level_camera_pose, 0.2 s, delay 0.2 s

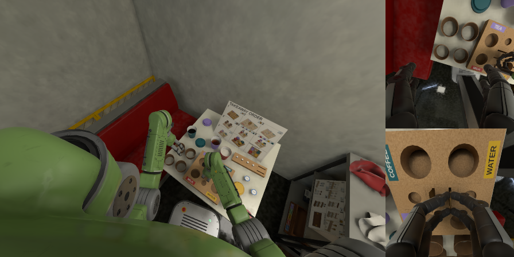R 102 856 235, 1 100 -1, -58 0 -81, 0, tips 19 -4 147, 18 9 147, -18 8 146, -18 -5 146. L -136 672 339, 0 100 0, 95 0 -33, 126, tips 18 74 147, 18 -74 147, -18 -74 147, -18 74 147. Base. Camera 929, 0 82 58, 100 0 0
R525714309501600499442500419000t500500500i500500500m500500500r500500500 L466668335500600500595500467126t500500500i500500500m500500500r500500500 B500500500

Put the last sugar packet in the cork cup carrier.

R526716309500600500442500419000t500515493i500479489m500481490r500518490 L466668335500600500594500467126
